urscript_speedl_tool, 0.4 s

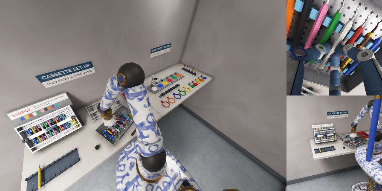R -233 700 350, -1 100 0, -56 -1 -83, 7, tips 0 -15 147, 7 6 145, -7 6 145. Base. Camera 734, 0 71 71, 100 0 0

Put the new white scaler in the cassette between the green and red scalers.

speedl(in_tool([0.000, 0.000, 0.000, 0.00, 0.00, 0.00]), a=5)
rq_move(217)
set_thumb([0.000, -0.028, 0.009])
set_index([0.034, 0.020, 0.013])
set_middle([-0.031, 0.019, 0.012])
set_base([0.000, 0.000, 0.000])
